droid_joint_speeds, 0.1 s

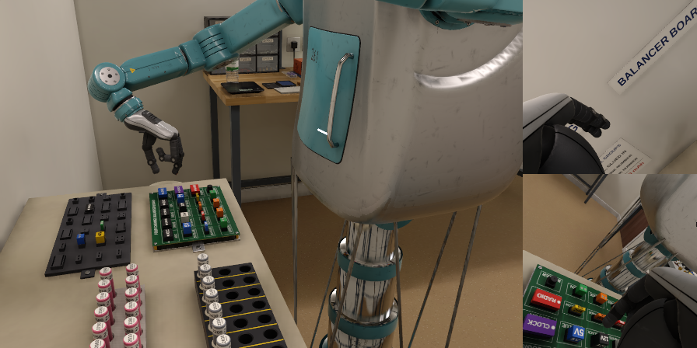R joints 52 42 -62 75 -84 104 55, 377 -275 106, -2 5 -100, -90 44 4, 17, tips 15 24 124, 15 70 125, 6 43 74. L joints 99 -4 -56 72 48 -109 59, 516 -37 506, 0 0 -100, -100 0 0, 96, tips 15 12 123, 21 -106 124, 4 -106 125. Torso joints 445. Base. Camera 397 654 476, -23 -89 -39, -97 25 0

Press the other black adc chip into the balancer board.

[-0.45, 0.63, 0.49, 0.48, 0.67, -0.68, 1.14, 0.80, 0.000, 0.000, 0.000, 0.000, 0.000, 0.000, 0.000, 0.000, 0.000, 0.00, -0.01, 0.00, 0.00, 0.00, 0.00, 0.00, 0.00, 0.000, 0.000, 0.000, 0.000, 0.000, 0.000, 0.000, 0.000, 0.000, 0.000, 0.000, 0.000, 0.00]
